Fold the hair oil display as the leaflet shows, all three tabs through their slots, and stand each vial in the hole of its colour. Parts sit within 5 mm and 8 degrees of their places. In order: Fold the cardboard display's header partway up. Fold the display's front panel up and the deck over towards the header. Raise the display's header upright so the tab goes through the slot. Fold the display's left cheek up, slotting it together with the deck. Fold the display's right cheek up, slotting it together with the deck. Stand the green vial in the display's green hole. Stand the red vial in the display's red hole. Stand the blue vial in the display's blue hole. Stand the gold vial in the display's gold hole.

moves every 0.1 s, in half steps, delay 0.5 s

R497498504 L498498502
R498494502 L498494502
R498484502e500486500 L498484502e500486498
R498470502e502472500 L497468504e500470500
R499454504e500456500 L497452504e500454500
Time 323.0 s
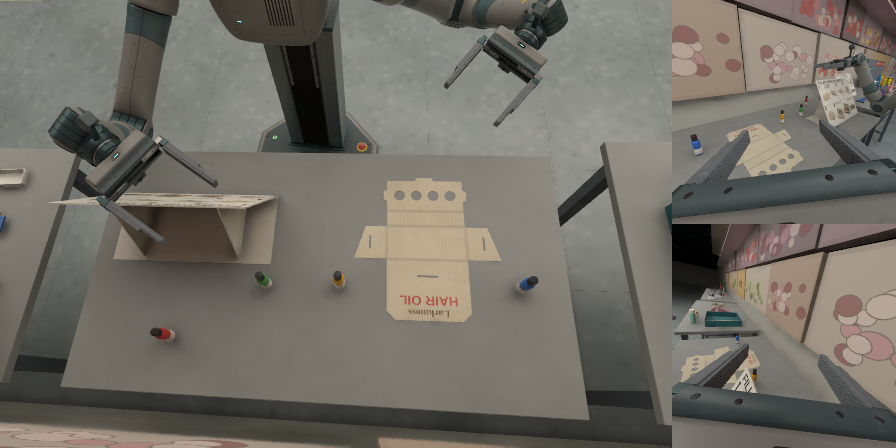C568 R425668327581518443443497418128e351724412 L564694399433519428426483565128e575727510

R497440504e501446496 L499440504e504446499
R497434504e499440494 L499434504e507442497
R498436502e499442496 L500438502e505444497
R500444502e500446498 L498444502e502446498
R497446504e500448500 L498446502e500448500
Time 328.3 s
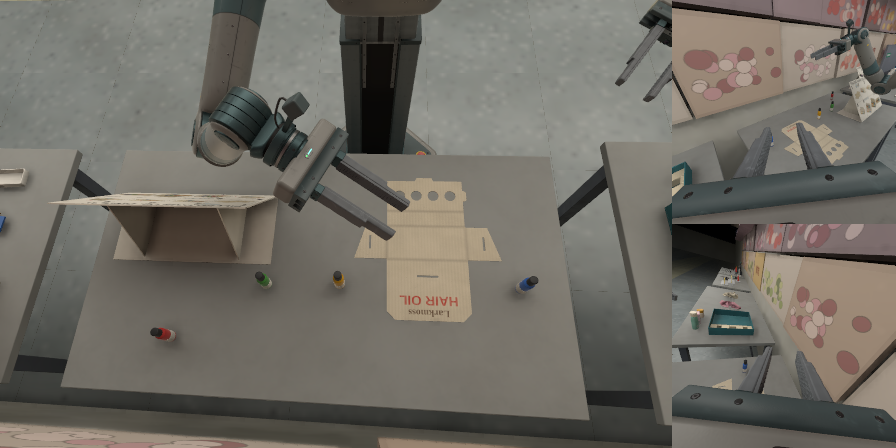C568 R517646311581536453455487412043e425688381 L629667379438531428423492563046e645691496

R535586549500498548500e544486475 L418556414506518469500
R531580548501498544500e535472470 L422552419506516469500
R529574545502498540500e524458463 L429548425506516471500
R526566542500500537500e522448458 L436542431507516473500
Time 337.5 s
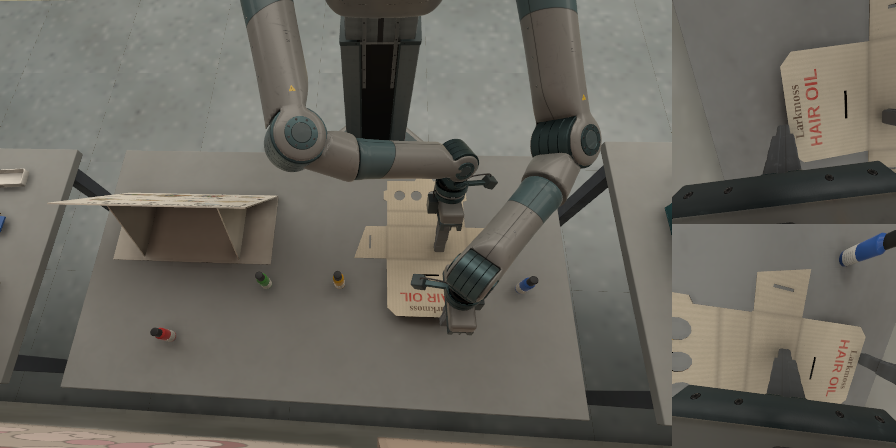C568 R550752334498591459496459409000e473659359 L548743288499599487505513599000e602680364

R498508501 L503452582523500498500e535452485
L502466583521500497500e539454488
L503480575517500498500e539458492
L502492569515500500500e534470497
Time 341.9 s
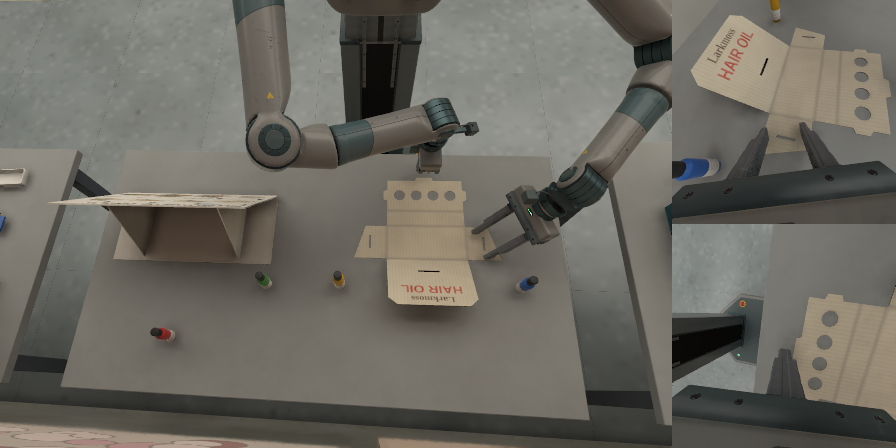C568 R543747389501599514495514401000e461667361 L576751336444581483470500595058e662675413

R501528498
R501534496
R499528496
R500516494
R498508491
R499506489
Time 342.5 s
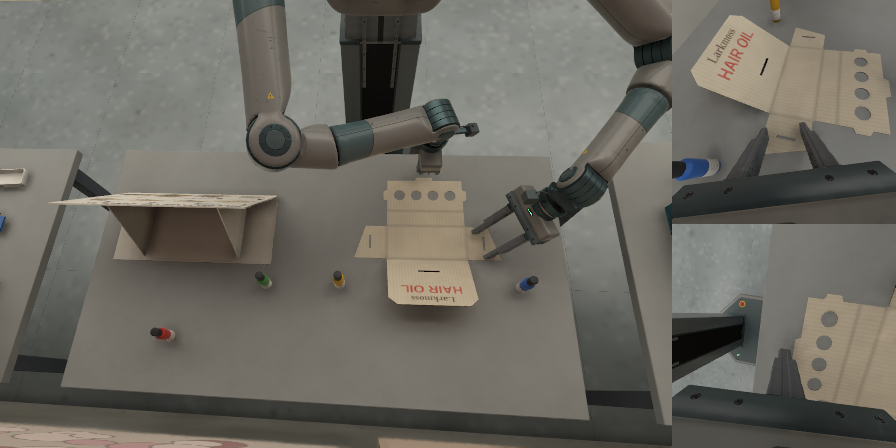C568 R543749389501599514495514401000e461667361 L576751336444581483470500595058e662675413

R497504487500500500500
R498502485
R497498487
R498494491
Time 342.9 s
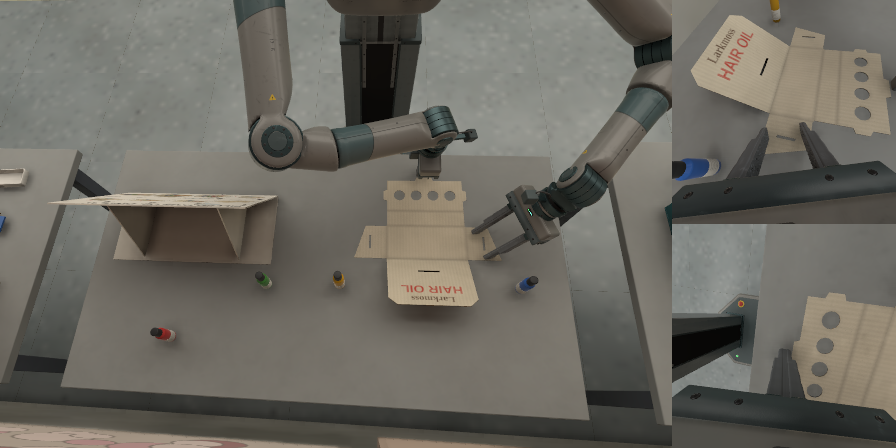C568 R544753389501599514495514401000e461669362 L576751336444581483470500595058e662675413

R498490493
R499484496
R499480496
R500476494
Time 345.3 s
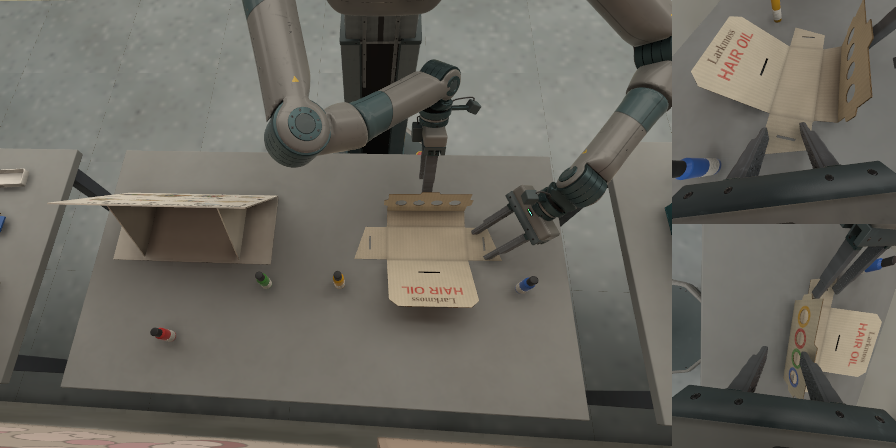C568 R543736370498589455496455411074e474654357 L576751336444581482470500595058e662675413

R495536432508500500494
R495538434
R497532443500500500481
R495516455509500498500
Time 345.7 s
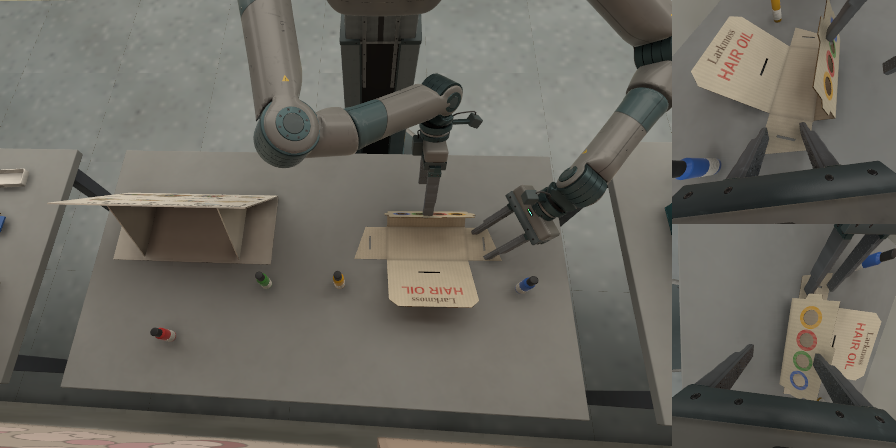C568 R542737361498591459496459409110e470651356 L576751336444581482470500595058e662675413

R497502464521502499481
R495496464530502498500
R498498460530500498497
R499504465
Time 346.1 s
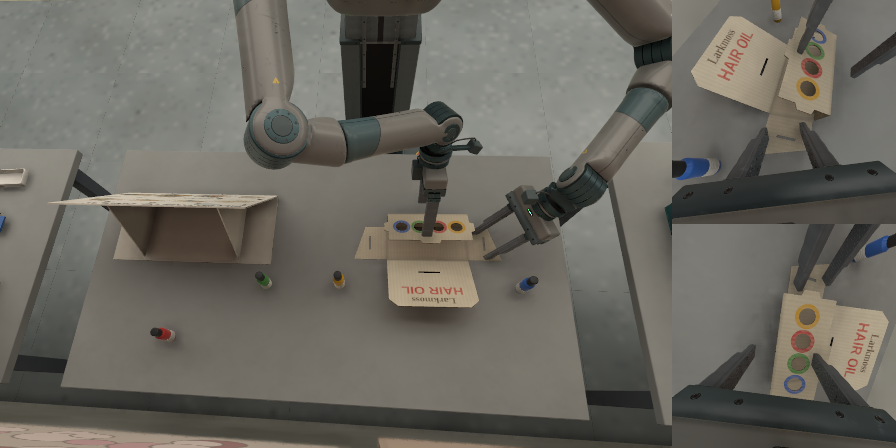C568 R542742350498593463496463407090e466652355 L576751336444581482470500595058e662675413

R499506473504500499500
R498504491
R500500508
R500500516
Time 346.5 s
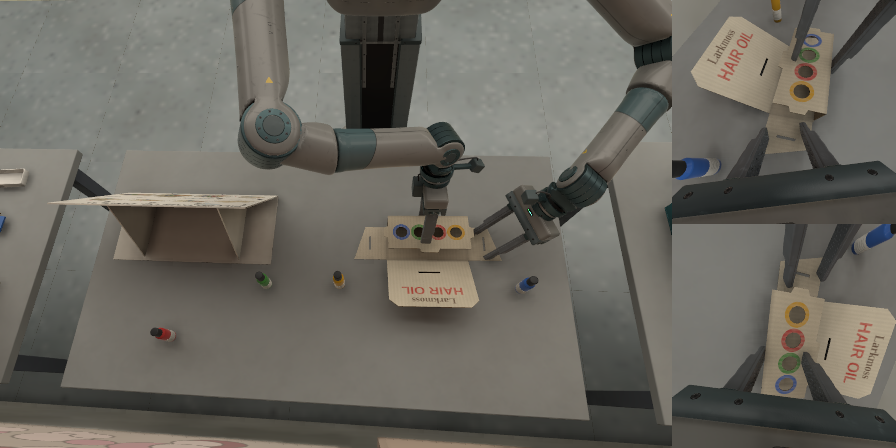C568 R541743344498596474495474404064e463651355 L576751336444581482470500595058e662675413

R499498518
hold
hold
R499500502
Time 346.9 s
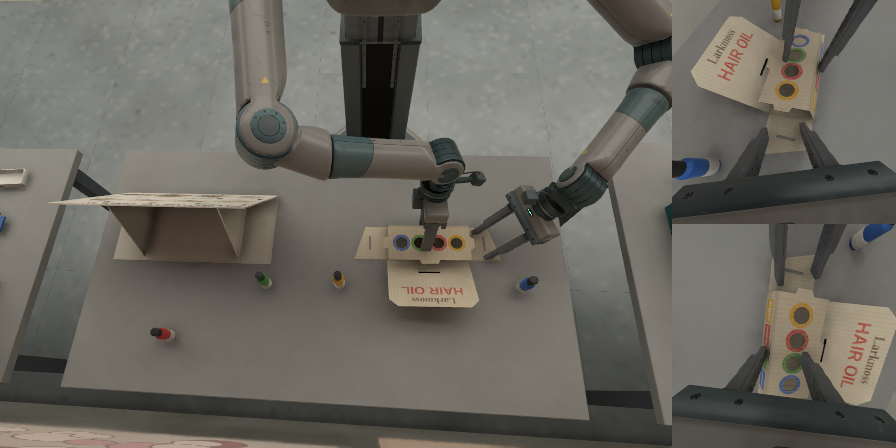C568 R541744340499598478496478402064e461650355 L576751336444581482470500595058e662675413

hold
hold
hold
Re502494499
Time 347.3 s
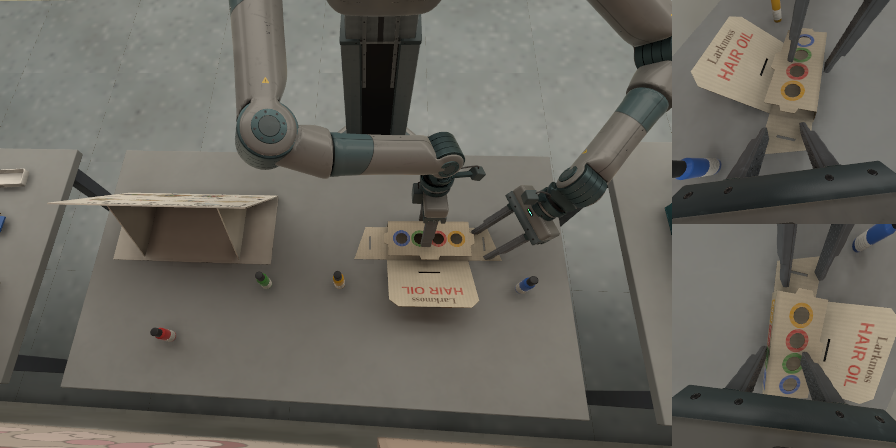C568 R541744343499597478495478403063e461650355 L576751336444581482470500595058e662675413

R499502502
hold
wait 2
L499510504
R499500498 L498494499
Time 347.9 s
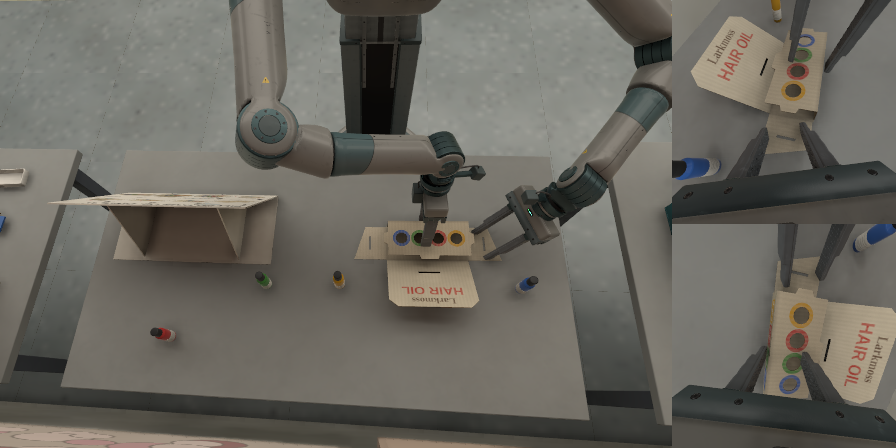C568 R541744343499597478495478403063e462650355 L576751336444581482470500595058e662675413

R499500498500498500500 L501470482501508498500
R497498497 L501448457500514500460
L497440425499520502460
L490450404499522504460
L484468388499522504472
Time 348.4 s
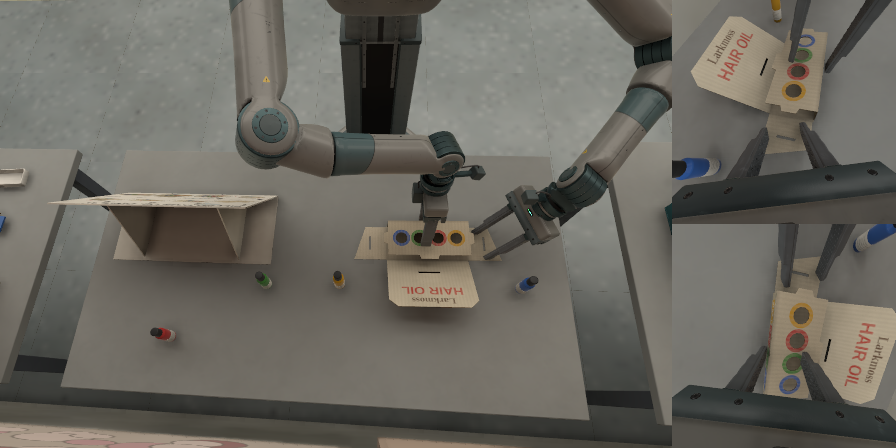C568 R541744343499597478495478403063e462650355 L576751336444581482470500595058e662675413

L483482379499522504500
L479492378499522504500
L474496379499524504500
L460498386499524504500
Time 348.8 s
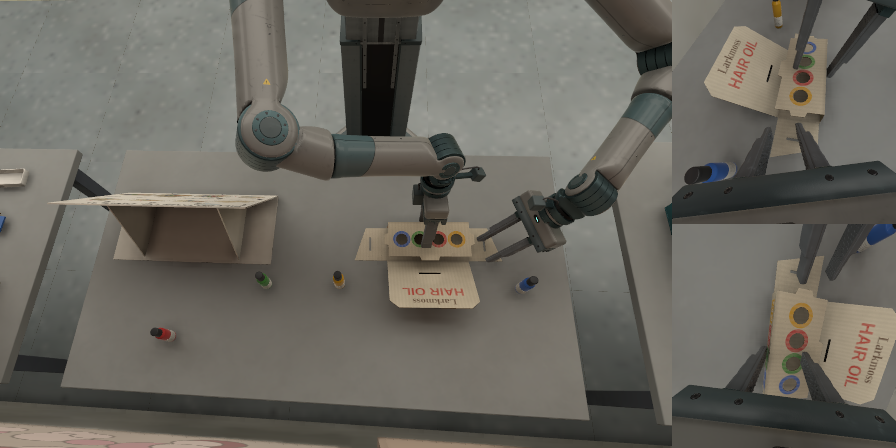C568 R541744342499597478496478403063e461649354 L576744327443581487477500597018e658674404

L443502398499526504500
L417506424498526501500
L395512451498524501500
L384516475498522501500
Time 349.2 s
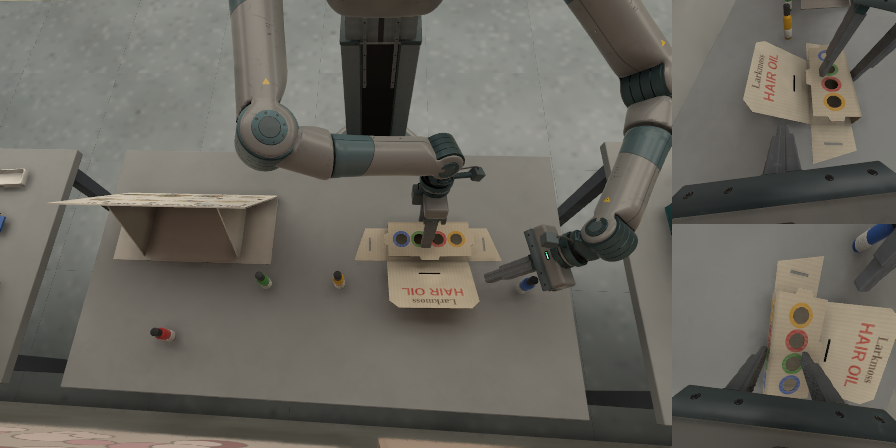C568 R541744342499597478496478403063e461649354 L573741306439579495491499600000e643676386

L384514492498520501500
L397498512
L416476529
L449454544500502500500
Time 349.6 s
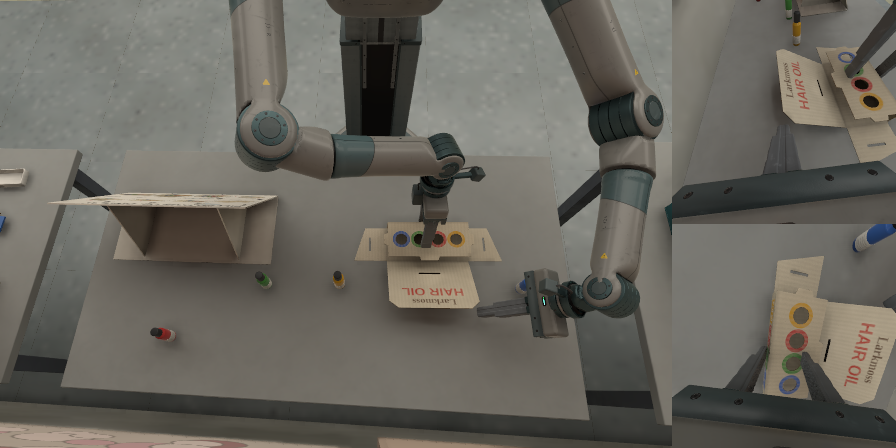C568 R541744342499597478496478403063e462649354 L565741291437577503504499600000e626674371

L476438551
L493432558
L499434566
L499442572
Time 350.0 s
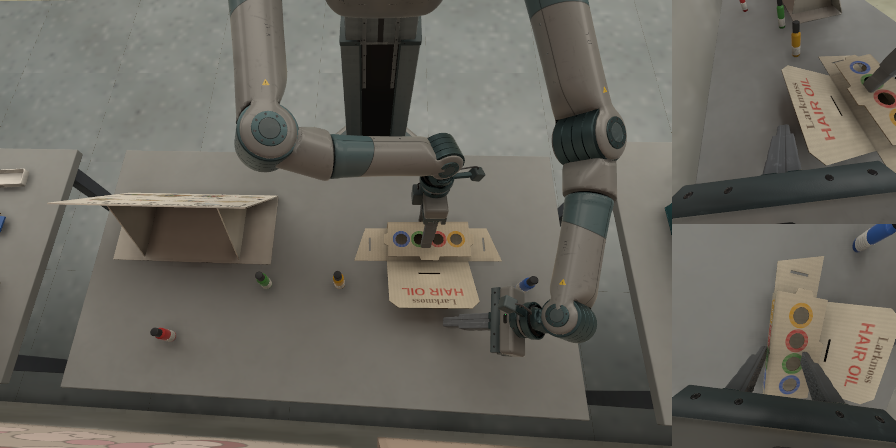C568 R541744342499597478496478403063e462649354 L546744288436576511517500599000e608673362

L500446577
L501456581
L501462583
L501472575
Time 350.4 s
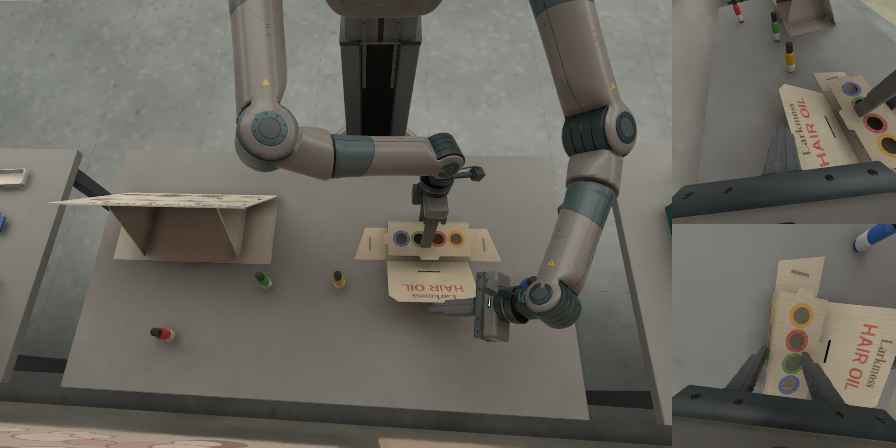C568 R541744342499597478496478403063e462649354 L540735295437577511517500599000e616674366

L500480562
L500490546
L499494535
L499498527
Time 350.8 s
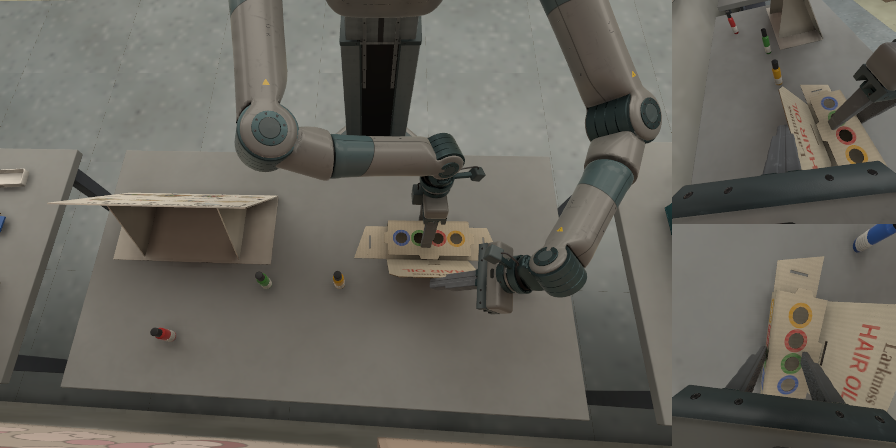C568 R541744342499597478496478403064e462649354 L540726307437577510517501599000e628674373

L500498525
L500500523
L499500520
L500502516
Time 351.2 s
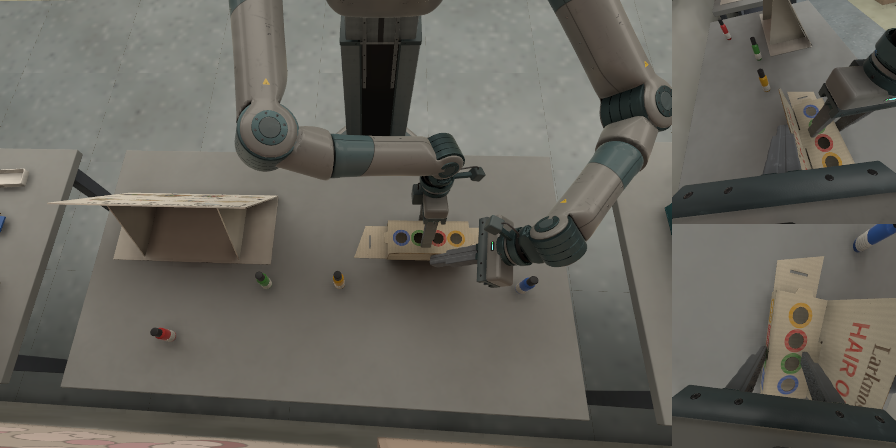C568 R541744342499597478496478403064e462649354 L541722318437577511517500599000e636674378

L499502512
hold
hold
hold
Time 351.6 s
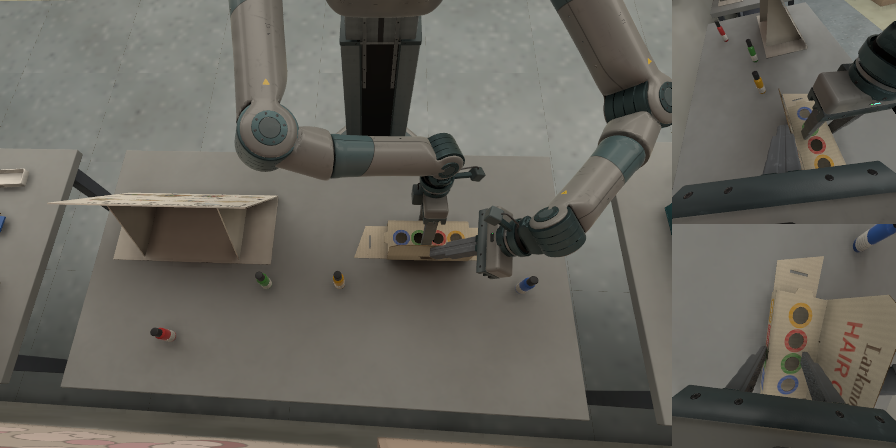C568 R541744342499597478496478403064e462649354 L541722322436576511517500599000e638674380

L506494485499500489500
L519488468497498479500
L554494461496496468500
L591506469494494459500
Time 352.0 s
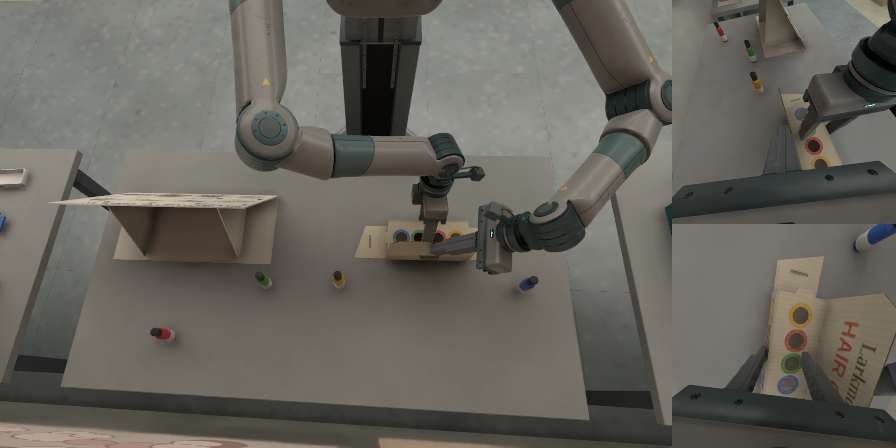C568 R541744342499597478496478403063e462649354 L541721324436576511517500599000e639674381

R499500502 L625520482493494455500
R499502502 L640528494494492453500
R499504504 L641536509494492453500
R499506504 L633544523495492451500
L617554544495494451500
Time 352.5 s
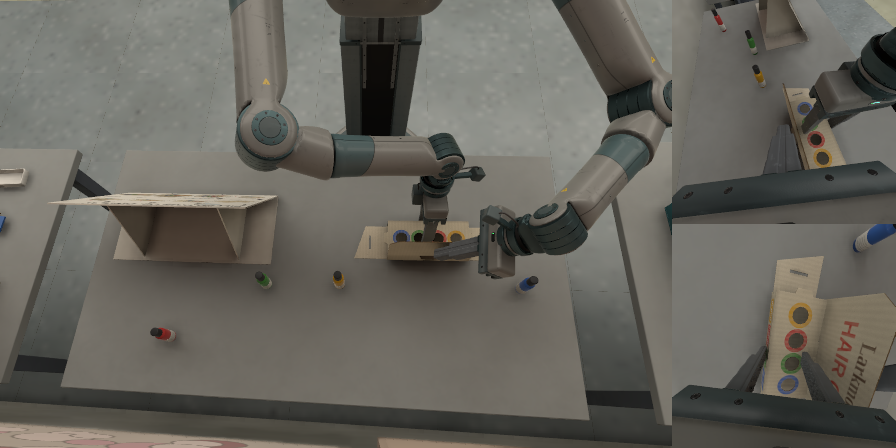C568 R541744342499597478496478403063e462649354 L544721320444582509516500599000e638671378

L604562561495494451500
L586574575496494451500
L569582574496492453500
L545574558496494462500
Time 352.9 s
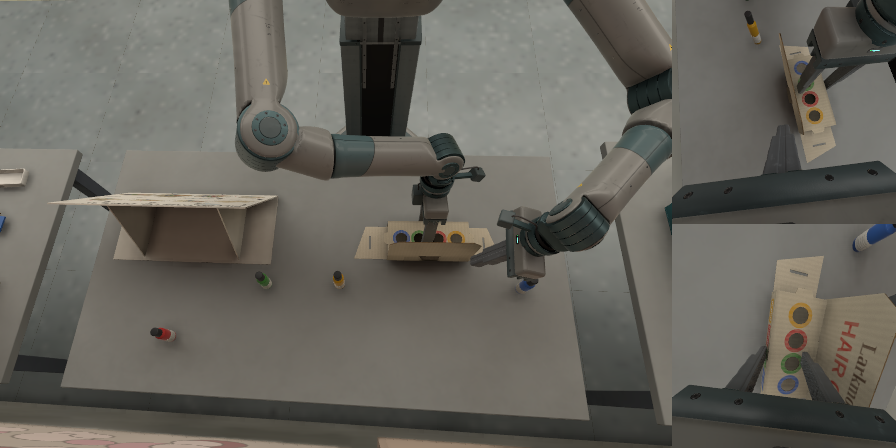C568 R541744342499597477496477403064e462650354 L567725317467594504512499599000e644664379

L524558535497496472500
L506534516
L500516506
hold
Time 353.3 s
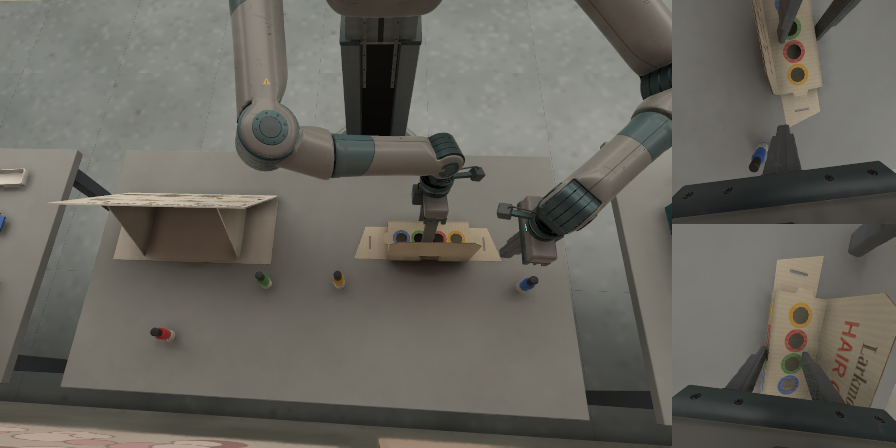C568 R541744342499597477496477403064e462650355 L585736326494600501507500600000e650663384

hold
hold
hold
hold
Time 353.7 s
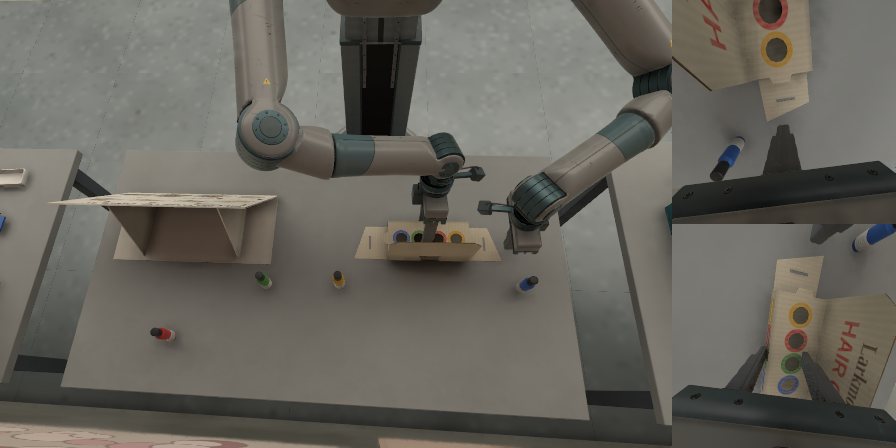C568 R541744342499597477496477403064e462650355 L591747334513599499505501600000e649667386

L495512503501498498500
L491524504
L490530506
L491524502
L491516502
L489506501
L489504503
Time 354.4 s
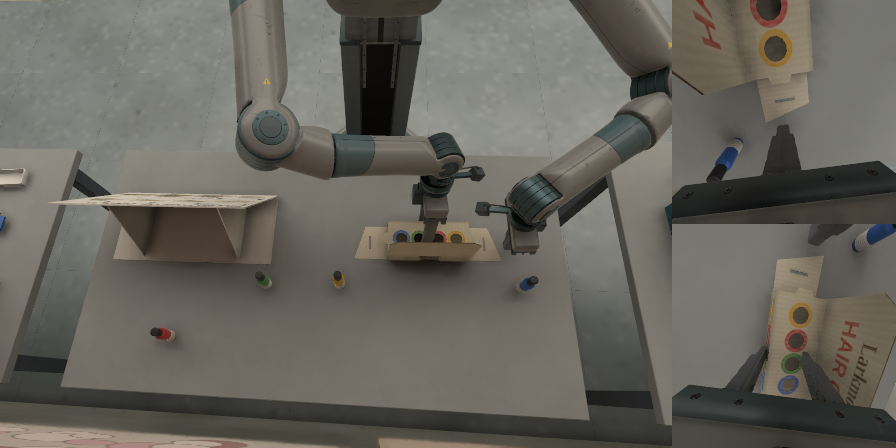C568 R541744342499597477496477403064e462650355 L591748334514599499504500600000e648667385

R499506504 L487504503
L487500503
L487496503
L491492502
